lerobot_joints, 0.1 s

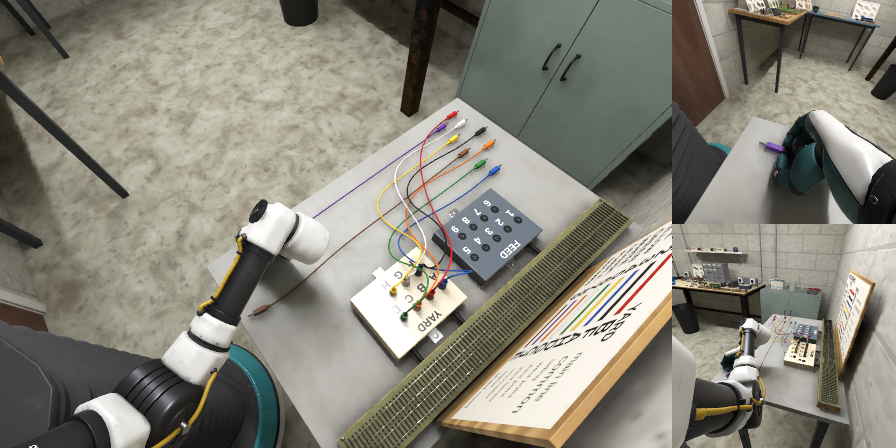R joints 24 8 78 53 -103 -44, 440 -141 1, -41 22 -88, 46 89 0, 5, tips 18 32 106, 18 62 108, 7 43 74, -10 41 66, -22 39 59. Torso joints 428. Base. Camera 292 -471 694, 40 25 -88, 45 -89 -5
{"j1.pos": 24.4, "j2.pos": 7.6, "j3.pos": 78.3, "j4.pos": 53.5, "j5.pos": -103.0, "j6.pos": -44.0, "grip.pos": 5, "thumb_x.pos": 17.9, "thumb_y.pos": 32.3, "thumb_z.pos": 105.9, "index_x.pos": 17.9, "index_y.pos": 61.8, "index_z.pos": 107.8, "middle_x.pos": 6.5, "middle_y.pos": 43.1, "middle_z.pos": 74.5, "ring_x.pos": -10.0, "ring_y.pos": 40.7, "ring_z.pos": 65.6, "little_x.pos": -21.6, "little_y.pos": 38.9, "little_z.pos": 59.2, "t1.pos": 428.1, "forward.pos": 0.0, "left.pos": 0.0, "turn_left.pos": 0.0}

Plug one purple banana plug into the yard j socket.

{"j1.pos": 24.5, "j2.pos": 7.5, "j3.pos": 76.5, "j4.pos": 52.9, "j5.pos": -101.9, "j6.pos": -45.4, "grip.pos": 5, "thumb_x.pos": 17.9, "thumb_y.pos": 31.7, "thumb_z.pos": 106.0, "index_x.pos": 17.7, "index_y.pos": 61.4, "index_z.pos": 107.7, "middle_x.pos": 6.5, "middle_y.pos": 43.7, "middle_z.pos": 73.9, "ring_x.pos": -10.0, "ring_y.pos": 40.7, "ring_z.pos": 65.3, "little_x.pos": -21.2, "little_y.pos": 39.1, "little_z.pos": 59.0, "t1.pos": 428.1, "forward.pos": 0.0, "left.pos": 0.0, "turn_left.pos": 0.0}
